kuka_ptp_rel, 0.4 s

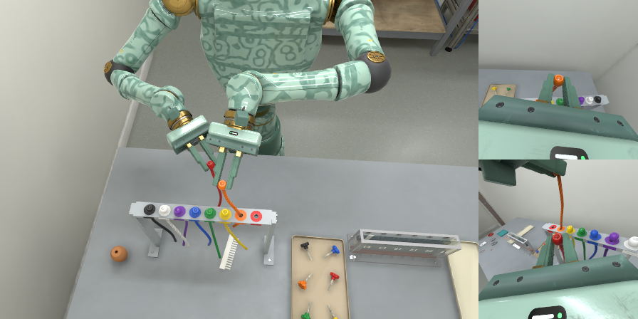R joints 34 46 -39 124 44 -41 -144, 513 -112 391, 75 62 -22, 64 -77 -3, 18. L joints 99 8 -90 87 60 -84 -79, 611 -62 485, 86 -19 -47, -22 -98 -1, 18. Torso joints 443. Base. Camera 919 -1 1109, -51 -4 -86, -8 100 0

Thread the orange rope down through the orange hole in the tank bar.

R: PTP_REL {A1 7.27, A2 10.71, A3 4.90, A4 5.02, A5 14.45, A6 -12.94, A7 9.55}
R: GRIP(0.3)
L: PTP_REL {A1 -8.35, A2 3.82, A3 -5.79, A4 3.99, A5 -16.97, A6 3.14, A7 8.10}
L: GRIP(0.0)
